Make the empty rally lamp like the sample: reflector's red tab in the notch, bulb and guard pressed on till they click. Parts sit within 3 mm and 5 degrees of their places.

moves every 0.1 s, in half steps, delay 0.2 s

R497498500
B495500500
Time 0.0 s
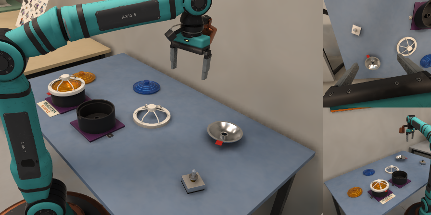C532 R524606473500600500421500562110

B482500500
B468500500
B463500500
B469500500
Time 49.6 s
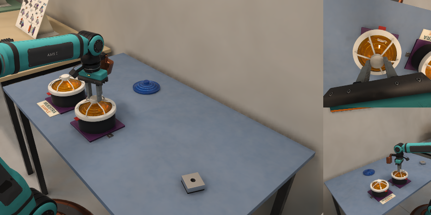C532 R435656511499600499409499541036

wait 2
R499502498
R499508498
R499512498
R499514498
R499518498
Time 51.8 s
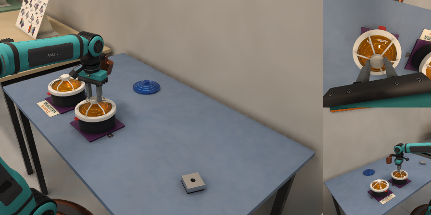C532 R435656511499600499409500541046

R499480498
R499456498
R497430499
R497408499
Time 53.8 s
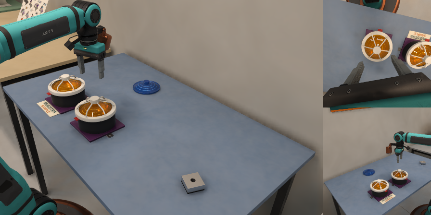C532 R435629511499600499409500541078

hold
hold
hold
hold
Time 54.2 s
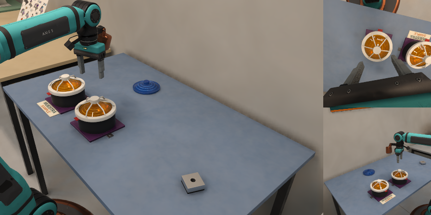C532 R435629511499600499409500541078

done
